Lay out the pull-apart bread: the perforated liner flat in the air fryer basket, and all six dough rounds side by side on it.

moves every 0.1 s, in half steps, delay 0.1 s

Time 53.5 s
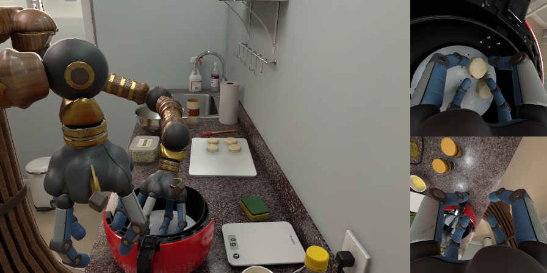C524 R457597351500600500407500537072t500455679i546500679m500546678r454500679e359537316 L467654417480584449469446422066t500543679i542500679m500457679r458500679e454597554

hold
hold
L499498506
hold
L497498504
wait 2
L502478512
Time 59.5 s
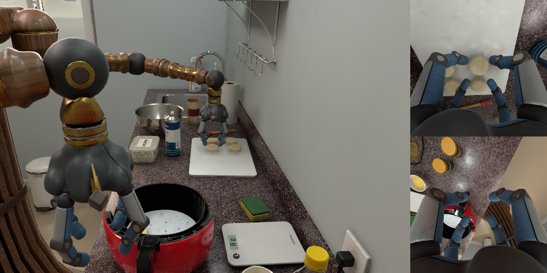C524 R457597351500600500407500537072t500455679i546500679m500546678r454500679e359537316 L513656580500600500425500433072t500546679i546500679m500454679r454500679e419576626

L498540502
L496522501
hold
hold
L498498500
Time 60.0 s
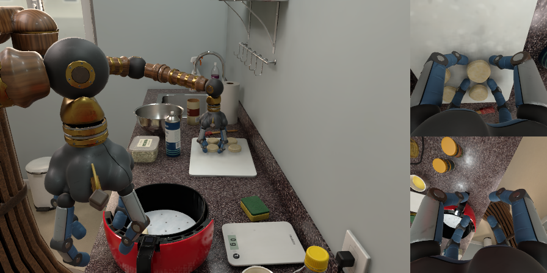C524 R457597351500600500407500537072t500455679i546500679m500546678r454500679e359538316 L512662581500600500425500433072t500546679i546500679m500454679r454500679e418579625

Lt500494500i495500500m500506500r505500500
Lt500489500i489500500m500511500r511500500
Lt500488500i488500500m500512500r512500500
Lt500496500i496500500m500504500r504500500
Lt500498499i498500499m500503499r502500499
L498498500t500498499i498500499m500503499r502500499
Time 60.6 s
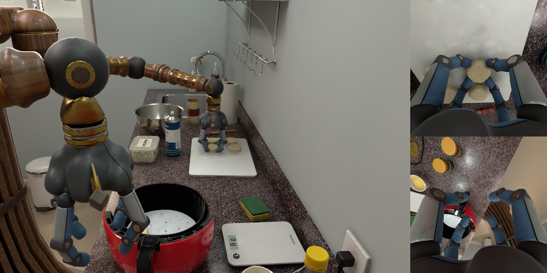C524 R457597351500600500407500537072t500455679i546500679m500546678r454500679e359538316 L512662581500600500425500433052t500536679i537500679m500464679r464500679e418579625

L498500500
L498504500
L498504500
hold
L498498500
L498488500
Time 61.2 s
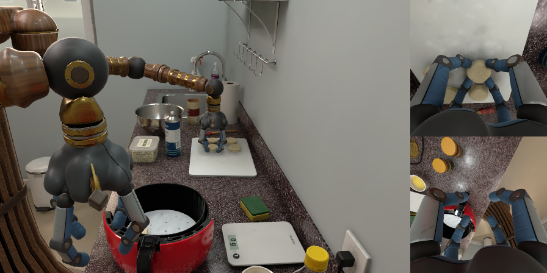C524 R457597351500600500407500537072t500455679i546500679m500546678r454500679e359538316 L513662580500600500425500433050t500534678i536500678m500465679r465500678e418580625

L498474500
L498458500
L497446495
L495438491e508468499
L494440487e510468498
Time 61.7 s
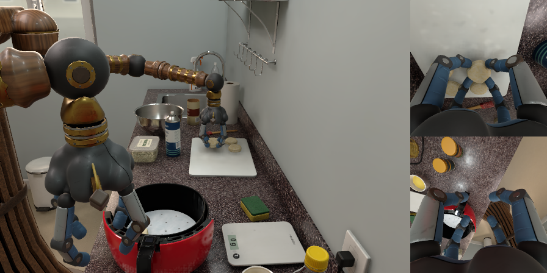C524 R457597351500600500407500537072t500455679i546500679m500546678r454500679e359537316 L512653580501600500425501433049t500534678i535500678m500466679r465500678e418574626

L494448487e509472497
L496462489
hold
hold
hold
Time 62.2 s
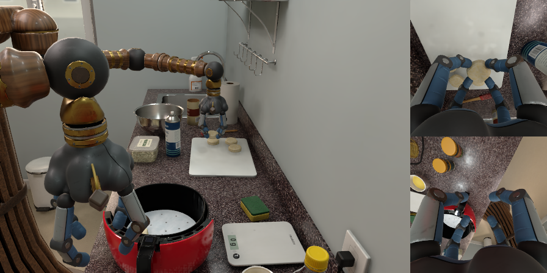C524 R457597351500600500407500537072t500455679i546500679m500546678r454500679e359537316 L512643577500600500425500433049t500534678i535500678m500466679r465500678e419570626

hold
L493474481
L488452458498500500500
L483436439496500497500e516478490
L479434424495500495500e516474490
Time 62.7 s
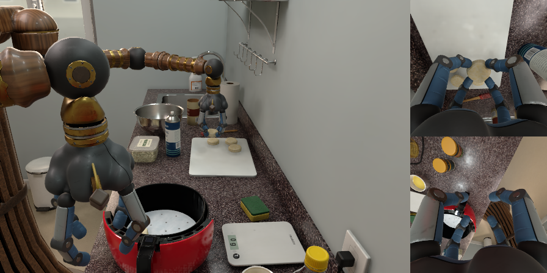C524 R457597351500600500407500537072t500455679i546500679m500546678r454500679e359537316 L511637572501600499426500433049t500534678i535500678m500466679r465500678e420567626

L477438414493502495500e518480487
L476446407491502495500e521490483
L474458405491502495500e521494483
L475470401491502493500e526502478
L473482399489502492500e528510474
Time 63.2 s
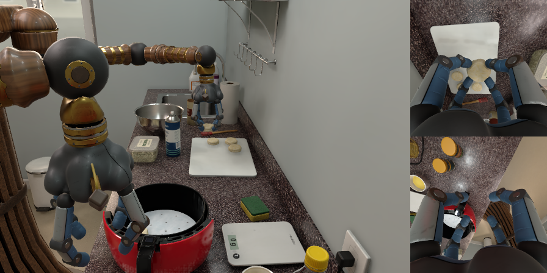C524 R457597351500600500407500537072t500455679i546500679m500546678r454500679e359537316 L505623547507600493425500434048t500534678i535500678m500466679r465500678e424563623

L473490397489500492500e526512476
L473496397489502492500e529516472
L473496397489502492500e531518468
L471498397487502492500e531518466
L473500397487502492500
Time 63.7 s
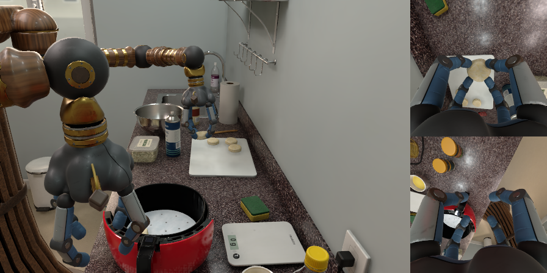C524 R457597351500600500407500537072t500455679i546500679m500546678r454500679e359538316 L498621518514598484424500435048t500534678i535500678m500466679r465500678e431566615

L471500397489502492500
L471498397489502490500e535520457
L473498397487502490500e536516451
L473498397487502492500e536518449
L471500398489502492500e537518445
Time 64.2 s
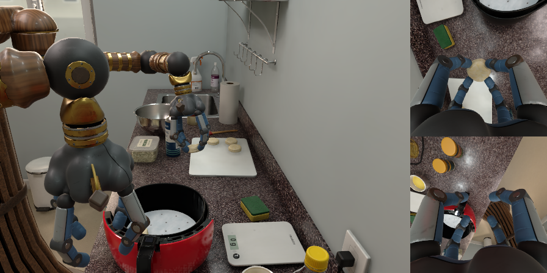C524 R457597351500600500407500537072t500455679i546500679m500546678r454500679e359537316 L491621489521594474423500436048t500534678i535500678m500466679r465500678e441571603

L473500399489502490500e538516439
L473498399489502490500e536518437
L471498397489502490500e534520434
L473498397489502492500e533516428
L473500399489502492500e532514424
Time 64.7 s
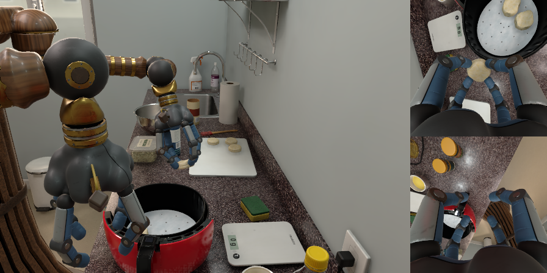C524 R457597351500600500407500537072t500455679i546500679m500546678r454500679e359537316 L484621460528589465422500437048t500534678i535500678m500466679r465500678e451574585

L475506399491500493500e530516420
L475514401491500493500e526520419
L480532406493502493500e520528420
L487550415493502493500e511540427
L494570430e503550438
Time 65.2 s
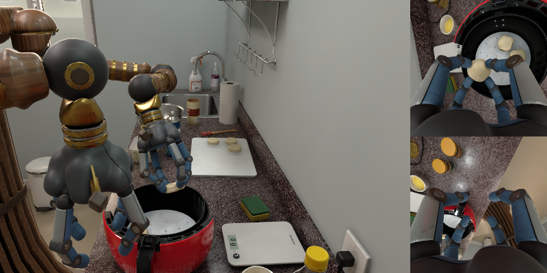C524 R457597351500600500407500537072t500455679i546500679m500546678r454500679e359537316 L479626432533585459421501438048t500534678i535500678m500466679r465500678e457580563

L500586447e498554449
L507592465e493552467
L509586479e489550478
L507568491e489540490
L506548499
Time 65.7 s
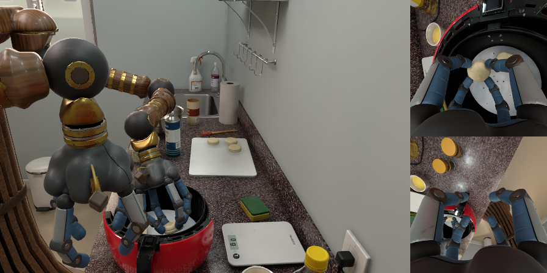C524 R457597351500600500407500537072t500455679i546500679m500546678r454500679e359537316 L480649419534584458421500438048t500534678i535500678m500466679r465500678e456592554

L504522501t500502500i501500500m500498500r498500500
L500508502t500506500i505500500m500494500r495500500
Lt500508500i507500500m500492500r493500500
Li507500500m500493500
hold
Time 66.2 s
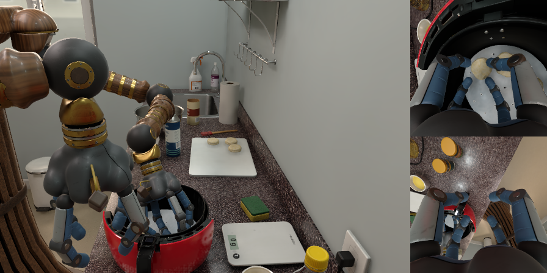C524 R457597351500600500407500537072t500455679i546500679m500546678r454500679e359537316 L481654419534584457421500438060t500540678i540500678m500460679r460500678e455594554

hold
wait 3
L497498504
L497498506
hold
L499498504
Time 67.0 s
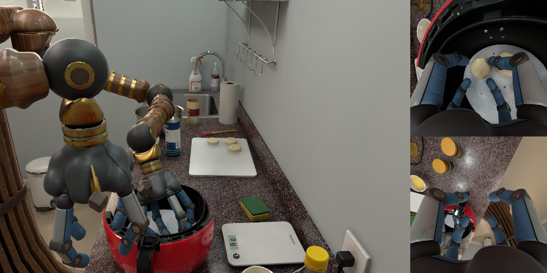C524 R457597351500600500407500537072t500455679i546500679m500546678r454500679e359537316 L481654419534584457421500438065t500542678i543500678m500458679r458500678e455594554

hold
hold
L492476511
L485452518e506476513
L483426522e510460514
L485408522e512452514
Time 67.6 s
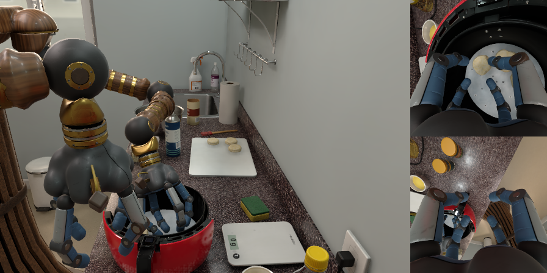C524 R457597351500600500407500537072t500455679i546500679m500546678r454500679e359537316 L479644422534584457421500438065t500542678i543500678m500458679r458500678e456590557

L492400529e511444518
L500402540502502500500e508444528
L515422563506506499500e500446551
L525448587510512498500t500504500i503500500m500497500r496500500e490458567
L533468600512516498500e482468576
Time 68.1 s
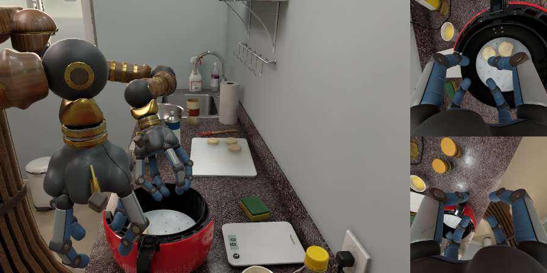C524 R457597351500600500407500537072t500455679i546500679m500546678r454500679e359537316 L480623436533585459419504442066t500543678i543500678m500457679r457500678e456576569

L539484605512516498500m500497500e478468582
L541494605515516496500
L541496603517518496500
L539498603517520496500e472474563
L539498603517520496500e470472562
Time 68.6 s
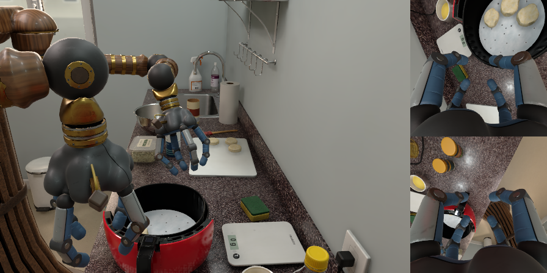C524 R457597351500600500407500537072t500455679i546500679m500546678r454500679e358538316 L491621464530589465410514458072t500546678i546500678m500454679r454500678e449568590

L539498605517522496500e469478556
L539498605517522496500e470476550
L539498603518522499500
L539498603518524499500
L539498603518524499500e474478537
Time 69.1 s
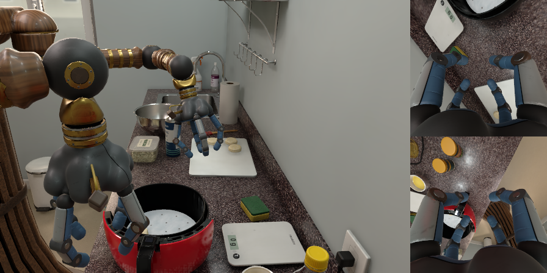C524 R457597351500600500407500537072t500455679i546500679m500546678r454500679e358538316 L503621492526593474404521482072t500546678i546500678m500454679r454500678e440563605

L539498603518524499500e477474531
L539498601518526499500e480480525
L539498601516526498500e483486522
L539500603516524500500e485490518
Re508500503 L537500603518524501500e488488514
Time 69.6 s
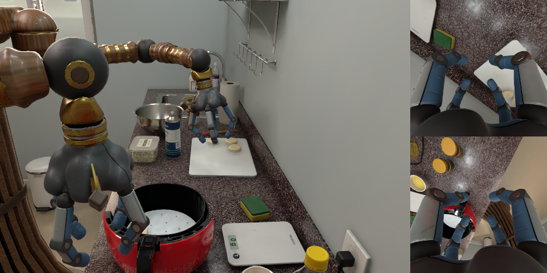C524 R457597351500600500407500537072t500455679i546500679m500546678r454500679e359537316 L514621521521596483403523509072t500546678i546500678m500454679r454500678e433557614

L537498601516524500500e488486512
L537498601516524500500e493486507
L539500603516524500500e493490507
L539508601514522502500e500496500
L538518599514522502500e502504498
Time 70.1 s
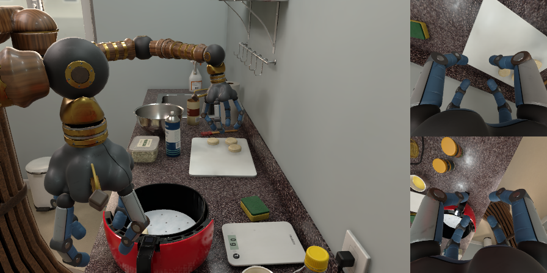C524 R457597351500600500407500537072t500455679i546500679m500546678r454500679e358537316 L525622549517598492408518534072t500546678i546500678m500454679r454500678e429554618

L536530596514520502500e503510496
L535542590512518502500e505514495
L532554586510518501500e511524492
L529562577510516501500
L524570568510512501500
